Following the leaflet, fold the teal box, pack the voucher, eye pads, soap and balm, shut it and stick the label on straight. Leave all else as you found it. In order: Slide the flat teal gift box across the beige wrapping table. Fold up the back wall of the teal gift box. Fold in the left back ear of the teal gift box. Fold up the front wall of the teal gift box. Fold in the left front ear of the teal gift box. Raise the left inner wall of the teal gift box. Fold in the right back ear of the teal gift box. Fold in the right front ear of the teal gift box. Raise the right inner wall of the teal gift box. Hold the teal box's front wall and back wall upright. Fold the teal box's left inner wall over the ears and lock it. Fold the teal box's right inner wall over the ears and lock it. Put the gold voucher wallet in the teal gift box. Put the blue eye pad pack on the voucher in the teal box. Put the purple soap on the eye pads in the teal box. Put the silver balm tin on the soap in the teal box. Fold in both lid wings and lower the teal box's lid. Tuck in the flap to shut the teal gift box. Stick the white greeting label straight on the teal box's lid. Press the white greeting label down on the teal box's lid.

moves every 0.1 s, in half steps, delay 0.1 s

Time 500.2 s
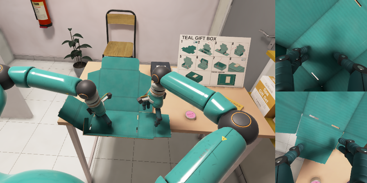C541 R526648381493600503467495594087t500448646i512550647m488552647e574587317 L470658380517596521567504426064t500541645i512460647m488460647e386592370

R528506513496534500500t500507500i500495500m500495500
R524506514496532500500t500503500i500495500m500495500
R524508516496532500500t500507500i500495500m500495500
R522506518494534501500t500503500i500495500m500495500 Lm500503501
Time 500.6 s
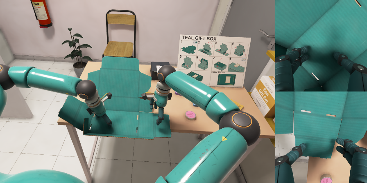C541 R532649383493600502492497600075t500454646i512544647m488546647e574587317 L470658380517596521567504426064t500541645i512460647m488460647e386592370

R517510528494530501500t500506500i500495500m500495500
R510514541494524501500t500503500i500495500m500495500
R504520558492520503500t500504500i500495500m500495500
R499526568492516505500t500504500i500495500m500495500e454516555
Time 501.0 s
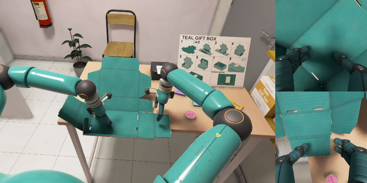C541 R534651391492600498511503599064t500459646i512539647m488541647e569590323 L470658380517596521567504426064t500541645i512460647m488460647e386592370

R493528567493512509500t500505500m500495500
R484524556496510515500t500505499i500496500m500496500
R467520534500508522500t500512498i500491499m500491499
R455516513505504528500t500501500i500499500m500499500
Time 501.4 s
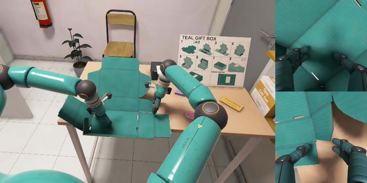C541 R529656402481598496519508598052t500466645i512533646m488535647e562595332 L470658380517596521567504426065t500541645i512460647m488460646e386592370

R462504486502502522500i500502500 Lm500503501
R480492466497502510500
R491486455500504502500 Lt500506501
R493486451506508499500e539476456
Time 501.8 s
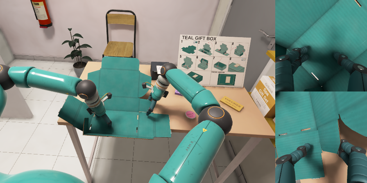C541 R523655396471596497520509598055t500464646i512536646m488535647e567595327 L470658380517596521567504426065t500541645i512460647m488460646e386592370

R486490449510512497500e539472450
R481494452513516493500e533474452
R469496457517518488500i500497500e522472461
R458498466519522486500i500496500e508476479
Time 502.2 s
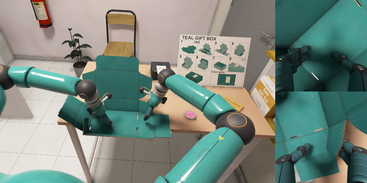C541 R519653385478597511532497595056t500464646i512538647m488535647e574589317 L471658380517596521567504426064t500541645i512460647m488460646e386592370

R450498481516522484500i500495500e488474503
R447498496514522480500e471474525 Lt500506501
R447500510514514484500i500496500
R448504518517504488500
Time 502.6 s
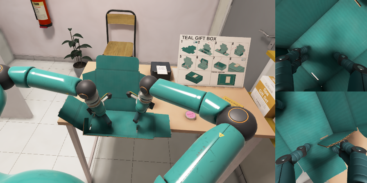C541 R508652383493597525544480588055t500464646i512535647m488535647e570584321 L471658380517596521567504426064t500541645i512460647m488460646e386592370

R454508523512492495500
R463514528506480497500
R475520531502470500500
R485524530500466500500
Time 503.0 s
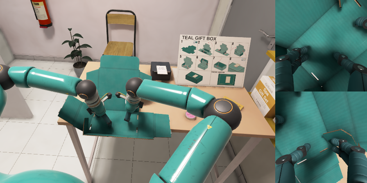C541 R500654388492595530531474591053t500464646i512533647m488535647e564585327 L471658380517596521567504426064t500541645i512460647m488460646e386592370

R494518521500476500500i500501500 Lt500505501
R499510510
Ri500502500
Ri500503500
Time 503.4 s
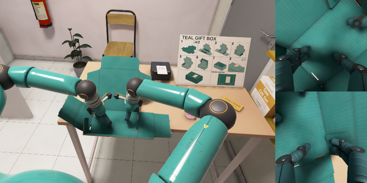C541 R499656391489595529522473594053t500464646i512533646m488535647e564587328 L471658380517596521567504426064t500541645i512460647m488459646e386592370

R504502502498500500500
R523488485i500503500
R545470467498502498500e535478456
R560464459500508496500i500502501e540474445
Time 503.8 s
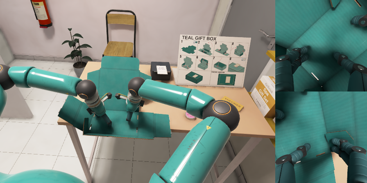C541 R503653387490595529522474594054t500464646i512535646m488535647e568585323 L471658380517596521567504426064t500541645i512460647m488460646e386592370

R564470461497512494500e537480448
R567480469495516492500i500500501
R572488476495518490500i500499500
R578498479493522489500
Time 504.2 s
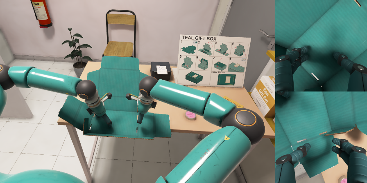C541 R518647379498596528531474592055t500464646i512536647m488535647e575582313 L471658380517596521567504426064t500541645i512460647m488459646e386592370

R580504481493526489500
R572510474493526491500
R561514465493522491500
R541516453495520494500e518496462
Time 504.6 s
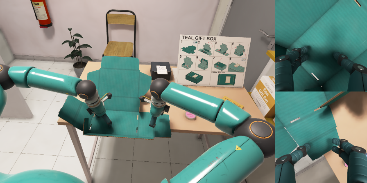C541 R534649373510597522545476586055t500464646i512536647m488535647e580583306 L471658380517596521567504426064t500541645i512460647m488459646e386592370

R522520443498520496500 Lm500504502
R507522439500518498500
R501524437498516500500
R489522451500512504500
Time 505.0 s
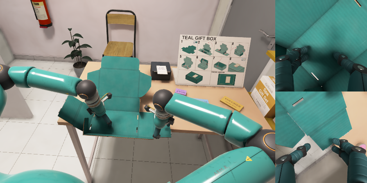C541 R537653359514597520556475579055t500464646i512536647m488535647e583584298 L471658380517596521567504426064t500541645i512460647m488459647e386592370

R473518471503508506500
R459512492505502508500
R451508507505498510500
R464504524505500510500
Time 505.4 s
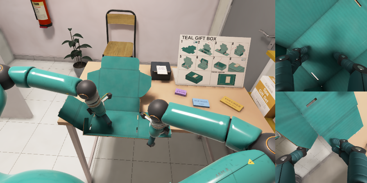C541 R528655355510597524560475576055t500464646i512536647m488535647e583584299 L471658380517596521568505426064t500541645i512460647m488459647e387592370

R488500539503504506500
R503500546500508504500
R505500548501510506500
R505502546501514510500e491494513 Lt500505502m500504501
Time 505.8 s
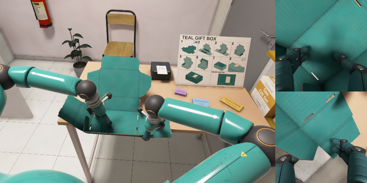C541 R527655364507597524564477573055t500464646i512536647m488535647e581585304 L471658380517596521568505426064t500541645i512460647m488459647e387592370

R503504546500516514500e493498513
R497502543498518518500
R488504539497518525500t500503500i500497500m500498500 Lt500505501
R477502531493518527500t500505499i500496499m500497499
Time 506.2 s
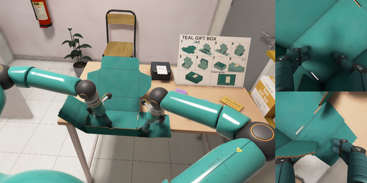C541 R525655372497597523576488564056t500462646i512535647m488535647e580585307 L471658380517596521567504426064t500541646i512460647m488459647e386592370

R470498519489516529500t500511498i500491498m500492499
R461494508489512525500t500519495i500485496m500485497
R458494501488506521500t500519495i500484497m500483497
R457496493486498518500t500496502i500502501m500501501
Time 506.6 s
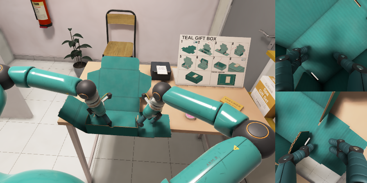C541 R517654374480597516581507558024t500481642i512521644m488522644e579586309 L471658380517596521567504426064t500541646i512460647m488459647e386592370

R457500489484492516500t500489504i500506502m500505502
R458506484481484514500t500486505i500507503
R460508482483478510500t500496502i500500501m500500501 Lt500505500m500504500
R463512478485474506500t500504499i500498500m500498500e479504530
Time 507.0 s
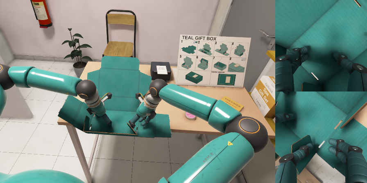C541 R507654370469595501573523564039t500471646i512527647m488526646e576588314 L471658380517596521567504426064t500541646i512460647m488459647e386592370

R469516475484470504500t500510497i500494498m500494499e483504526
R480514480490478503500t500501500i500499500m500499500 Lt500505501
R493510489
R499508492t500494502m500502501
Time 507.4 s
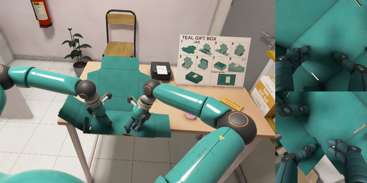C541 R502656365468594490562529573029t500478644i512524646m488523646e574589318 L471658380517596521567504426065t500541645i512460647m488459646e386592370

R501508494 Lm500504502
R515498512498502500500t500494501 Lm500505502
R538484538498504500500t500492501i500502500m500502500
R549478547500508498500t500494501 Lt500505502
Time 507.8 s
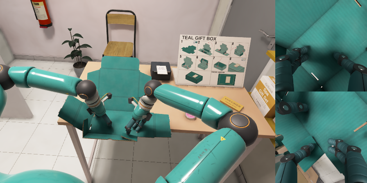C541 R506654367468594490563530572035t500472646i512525646m488525647e574589317 L471658380517596521567504426064t500541645i512460647m488459646e386592370

R551482541500512498500t500494501i500503500m500503500
R550488531500516498500t500498500
R549492523498522496500i500503500m500503500
R548496513496528496500i500503500m500503500 Lt500505501
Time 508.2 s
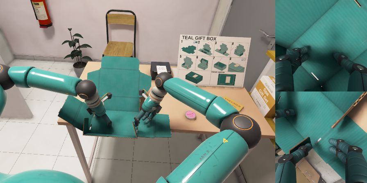C541 R516651374469595493572529563042t500468646i512528646m488528647e576589315 L471658380517596521567504426064t500541646i512460647m488459647e386592370

R547500505498530496500i500503500m500503500e515490472
R546504499498532496500t500498500i500504500m500504500
R546502497496532496500i500502500m500502500
R546504497494534497500t500495500i500505500m500505500
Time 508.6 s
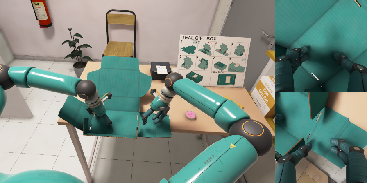C541 R526651374470595498585528544047t500467646i512531647m488531647e579588309 L471658380517596521567504426064t500541646i512460647m488459647e386592370

R544504497496532496500
R528504499498522498500
R512502501
hold
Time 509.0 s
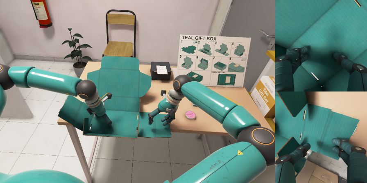C541 R532651373471596501592527529054t500464646i512535646m488535647e582588305 L471658380517596521567504426064t500541646i512460647m488459647e386592370

hold
R523508485493510509500
R547514467488522515500t500499500i500501500m500501500
R558516458486526520500
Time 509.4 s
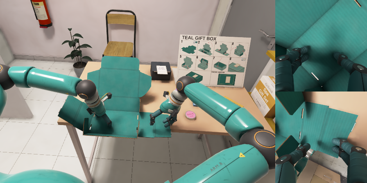C541 R537652369466594499592534520055t500464646i512535646m488535647e584589300 L471658380517596521567504426064t500541646i512460647m488460647e386592370

R554518458488524521500
R543528467492520517500
R530542477493516513500
R505548487
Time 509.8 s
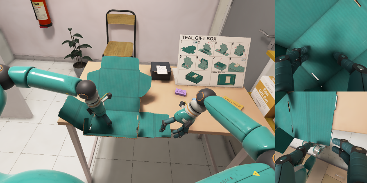C541 R546658361454589499589546503056t500463646i512536646m488536647e588592289 L471658380517596521567504426064t500541646i512460647m488460647e386592370

R484546500498502502500
R464530506
R458508506e494494517
R468472503
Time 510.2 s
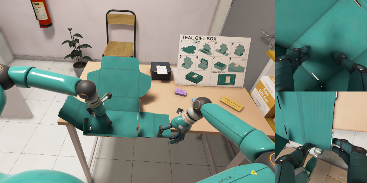C541 R540663361453588499588547502056t500463646i512536646m488536647e588593292 L471658380517596521567504426064t500541646i512460647m488459647e386592370

R482440504
R488428503
R482426504
R472430505
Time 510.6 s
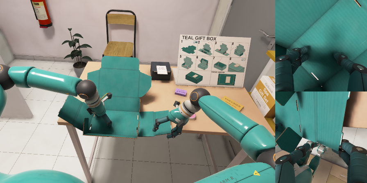C541 R535649361453588499588547502057t500463646i512537646m488536647e587589291 L471658380517596521567504426064t500541646i512460647m488460647e386592370

R466434506
R458438506 Lt500505500
R452440505i500497500e488476517
R446448506
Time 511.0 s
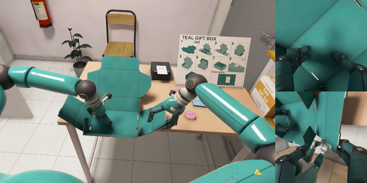C541 R527635361453588499588547502057t500463646i512538647m488536647e585585294 L471658380517596521568504426064t500541645i512460647m488460646e386592370

R440456506 Lt500504501
R434464507i500497500
R443470508
R499476510506494497500i500496500
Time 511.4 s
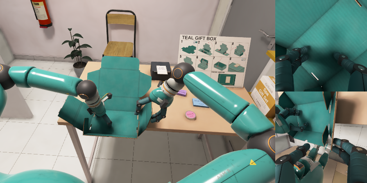C541 R513626362454589499589546502057t500463646i512537647m488536647e582582300 L471658380516596521568505426064t500541645i512460647m488460646e387591370

R560480512512486495500
R584486513513482493500
R576494514515478490500i500498499 Lt500504502
R550504517519472490500i500499499
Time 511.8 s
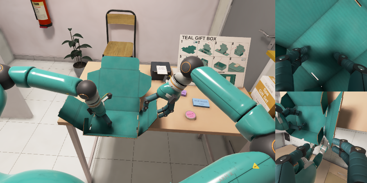C541 R527622364458591502590541518055t500463646i512534647m488536647e584583296 L471658380517596521568505426064t500541645i512460647m488459647e387591370

R524514520523466489500i500501500e500496496
R507520523525460491500i500502500
R499522526527458493500
R495524531530456497500
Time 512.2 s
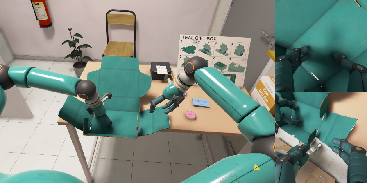C541 R530626369462592509582529549056t500463646i512535646m488536647e584583296 L471658380517596521567504426064t500541646i512460647m488459647e386592370

R495522533530454501500i500501500
R496522535530454503500
R496522537531454507500
R494522541529454509500 Lt500505501
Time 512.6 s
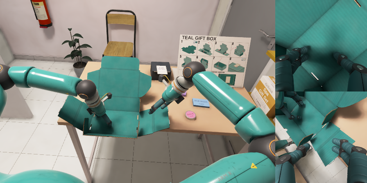C541 R528630375456589516559515579056t500463646i512536646m488536647e584586298 L471658380517596521567504426064t500541646i512460647m488459647e386592370

R493520543527452511500
R491520545528450515500
R491518543524454516500
R495512529515472510500 Lm500505501
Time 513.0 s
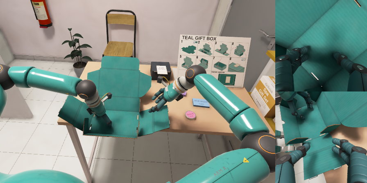C541 R526633384442580514526502596056t500463646i512536646m488536647e583591304 L471658380517596521567504426064t500541646i512460647m488459647e386592370

hold
hold
R502502502500500500500
hold
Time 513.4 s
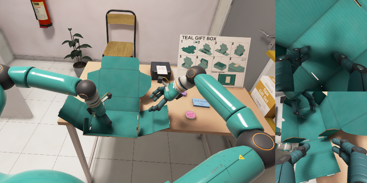C541 R525634385440579514522500598056t500463646i512536646m488536647e583592305 L471658380517596521567504426064t500541646i512460647m488460647e386592370

Rt500499500i500501500m500501500 Lt500505500
Rt500489501i500511501m500511501
Rt500467498i500533499m500533499
Rt500448489i500548492m500548492
R500502504t500449480i500554481m500554481
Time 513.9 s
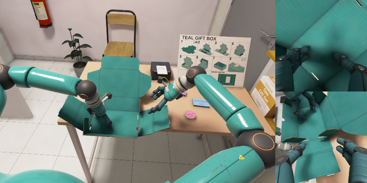C541 R526634385440579514522500598115t500433645i512565647m488564647e583592305 L471658380517596521568505426065t500541645i512460647m488460646e387592370

Lt500504501
Rt500483488i500520487m500521487
Rt500491493
Rt500492494i500503498 Lt500504502
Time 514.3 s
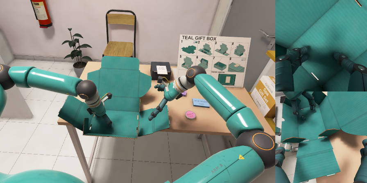C541 R525634385440579514522500598126t500400628i512600630m488602629e583592305 L471658380517596521568505426065t500541645i512460647m488460646e387592370

Rt500498497
R500506504498498500500
R498528502494492497500e492502517
R496552502489484493500e484506534
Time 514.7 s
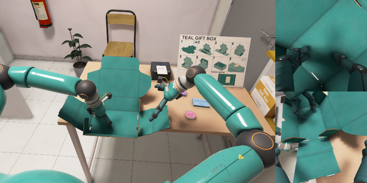C541 R525636385440580511520501598126t500398626i512603628m488603629e582592307 L471658380517596521567504426064t500541646i512460647m488459647e386592370

R494562505487480493500
R494562505485480494500
R495560507487480493500
R491558511489480495500
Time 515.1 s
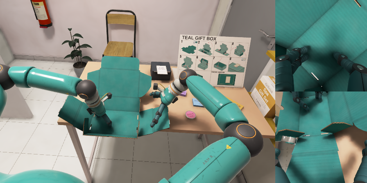C541 R524649385444583494505510599126t500398626i512603628m488603629e577597316 L471658380517596521567504426064t500541646i512460647m488460647e386592370

R482550518494484501500
R474540523499488506500
R468528522501490512500
R464520516502490514500 Lt500504501
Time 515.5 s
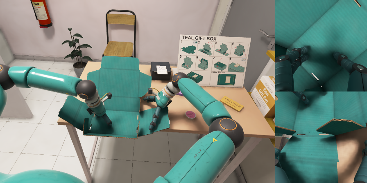C541 R518657388442580486494512599126t500398626i512603628m488603629e572603324 L471658380517596521567504426064t500541646i512460647m488460647e386592370

R464512504506490515500e493512511
R469510489508492517500
R483510472514496517500
R494510460518500516500
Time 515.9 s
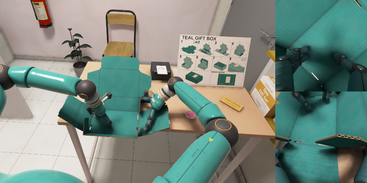C541 R511659386433574488487504599126t500398626i512604627m488603629e574605322 L471658380517596521567504426064t500541646i512460647m488460646e386592370

R499508468513500511500
hold
Ri500498502
R500502504 Lt500505500
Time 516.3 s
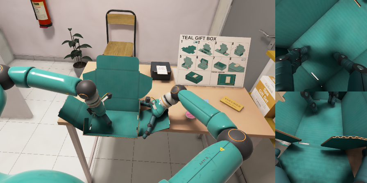C541 R511659382430571493488498599126t500398626i512604628m488603629e578606317 L471658380517596521567504426064t500541646i512460647m488460647e386592370

R500502500
R497508490508500503500i500497502
R492514481517504506500 Lt500504501
R484512482513512509500 Lm500504501
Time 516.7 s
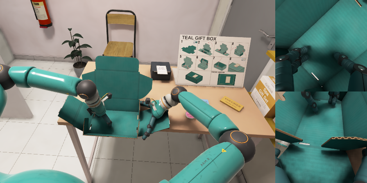C541 R510660380428570499489491599126t500398626i512602629m488603629e581606312 L471658380517596521568505426065t500542645i512460647m488460646e387592370

R477508490505520508500
R474506497501526506500
R476504499501524508500i500499501
R486498502496512515500t500503502i500497502m500498501
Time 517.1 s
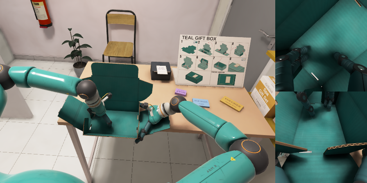C541 R506661379426565514508487599126t500398625i512601629m488603629e585606306 L471658380517596521567504426064t500541645i512460647m488459646e386592370

R496488502488500521500t500504504i500496503m500497503
R499480506487496526500
R501474506485498528500t500503503i500497503m500497503 Lt500504502
R503472506485498530500t500503502i500497502m500496502e498536504
